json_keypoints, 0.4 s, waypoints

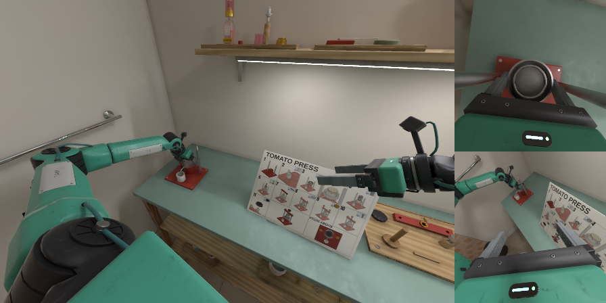R 510 -16 385, 13 81 -58, 91 -33 -25, 110. L 581 634 84, 42 6 -90, 15 -99 0, 90. Base. Camera 127 51 659, 67 45 -58, 56 -83 0
{"right": {"points": [494.2, -112.7, 454.1, 450.6, 5.4, 401.2, 569.1, -37.1, 368.7]}, "left": {"points": [530.0, 627.1, 192.3, 588.9, 580.4, 84.0, 572.1, 688.6, 83.5]}, "base": [0.0, 0.0, 0.000]}

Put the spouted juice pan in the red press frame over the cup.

{"right": {"points": [494.2, -112.3, 454.1, 450.7, 5.7, 401.2, 569.2, -36.8, 368.7]}, "left": {"points": [530.0, 627.6, 190.8, 590.2, 573.3, 82.6, 571.1, 696.4, 81.9]}, "base": [0.0, 0.1, 0.000]}
